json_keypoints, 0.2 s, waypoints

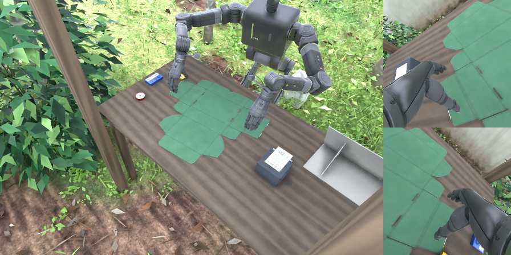R 620 -227 879, -18 9 -98, 98 0 -18, 96, tips 15 -12 123, 21 106 124, 4 106 125, -13 107 122, -28 103 103. L 621 220 881, -17 -10 -98, -99 0 17, 96, tips 15 12 123, 21 -106 124, 4 -106 125, -13 -107 122, -28 -104 102. Base. Camera 1525 497 1898, -51 -37 -77, -58 82 -1
{"right": {"points": [640.7, -237.3, 997.0, 562.6, -226.5, 889.6, 676.8, -226.6, 869.2], "thumb": [14.5, -12.4, 122.9], "index": [21.1, 105.7, 123.9], "middle": [3.6, 106.2, 124.9], "ring": [-12.6, 106.7, 121.5], "little": [-27.5, 103.1, 102.9]}, "left": {"points": [641.1, 231.9, 999.1, 563.5, 220.6, 891.4, 677.8, 220.4, 871.5], "thumb": [15.1, 12.1, 123.0], "index": [21.1, -105.7, 124.2], "middle": [3.8, -106.4, 125.3], "ring": [-12.5, -106.9, 121.5], "little": [-28.1, -104.4, 102.2]}, "base": [0.0, 0.0, 0.000]}

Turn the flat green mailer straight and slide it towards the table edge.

{"right": {"points": [639.6, -237.3, 982.0, 561.6, -226.5, 874.5, 675.8, -226.6, 854.2], "thumb": [14.6, -11.6, 123.3], "index": [21.0, 106.0, 124.8], "ring": [-12.5, 106.2, 121.6], "little": [-27.8, 104.1, 102.7]}, "left": {"points": [640.1, 231.0, 983.6, 562.5, 219.7, 875.9, 676.8, 219.5, 856.0], "thumb": [15.1, 12.0, 123.1], "middle": [3.8, -106.0, 125.7]}, "base": [-0.2, 0.1, 0.000]}
